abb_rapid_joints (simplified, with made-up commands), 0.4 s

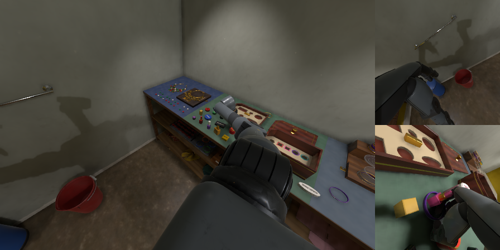R joints -1 60 9 47 36 -98 110, 194 -775 -4, -3 22 -97, -91 -42 -7, 5, tips 17 30 107, 25 59 108, 6 44 75, -13 40 67. L joints 103 100 -86 108 -86 66 -148, 537 274 383, 0 0 -100, -100 0 0, 96, tips 17 13 122, 29 -106 123, 6 -107 125, -18 -107 121. Torso joints 655. Base. Head -54 43. Camera 99 -67 629, 43 -59 -68, -81 -59 0
T_ROB_R: MoveAbsJ [-0.7,59.9,8.7,46.6,36.3,-98.4,109.7], v10, fine, tool0;
T_ROB_R: g_MoveTo 4.6;
T_ROB_R: Set_thumb [17.2,30.5,107.3];
T_ROB_R: Set_index [25.1,59.2,108.4];
T_ROB_R: Set_middle [5.6,44.0,75.0];
T_ROB_R: Set_ring [-13.1,40.3,66.7];
T_ROB_L: MoveAbsJ [103.4,100.4,-85.8,107.9,-85.9,66.0,-148.3], v10, fine, tool0;
T_ROB_L: g_MoveTo 96.0;
T_ROB_L: Set_thumb [16.9,12.7,122.0];
T_ROB_L: Set_index [29.1,-106.0,123.5];
T_ROB_L: Set_middle [5.6,-106.9,124.6];
T_ROB_L: Set_ring [-18.0,-107.0,121.0];
Set_torso [655.2];
Set_base [0.0,0.0,0.0];
Set_head [-54.0,43.1];

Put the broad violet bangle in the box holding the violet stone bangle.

T_ROB_R: MoveAbsJ [-0.4,59.8,8.6,46.2,36.4,-98.3,109.6], v10, fine, tool0;
T_ROB_R: g_MoveTo 0.0;
T_ROB_R: Set_thumb [17.2,35.6,107.4];
T_ROB_R: Set_index [24.9,53.0,108.3];
T_ROB_R: Set_middle [5.6,44.0,75.1];
T_ROB_R: Set_ring [-13.2,40.4,66.6];
T_ROB_L: MoveAbsJ [103.5,100.4,-85.8,107.8,-86.0,66.1,-148.3], v10, fine, tool0;
